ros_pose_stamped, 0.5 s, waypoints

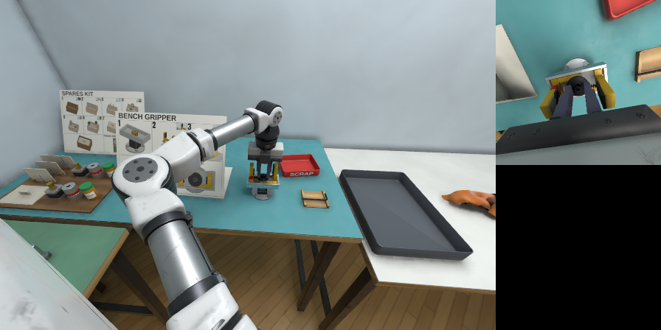R 732 243 947, -1 1 -100, 40 -91 -1, 22. Base. Camera 246 41 1388, 70 38 -61, 48 -88 0
pose: {position: {x: 0.7318, y: 0.2426, z: 0.9474}, orientation: {x: -0.978, y: -0.207, z: 0.002, w: 0.005}}
gripper: {position: 0.0217}
base: {forward: 0.0000, left: 0.0000, turn_left: 0.000}

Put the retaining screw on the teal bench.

pose: {position: {x: 0.7317, y: 0.2429, z: 0.9480}, orientation: {x: -0.938, y: 0.348, z: 0.005, w: -0.001}}
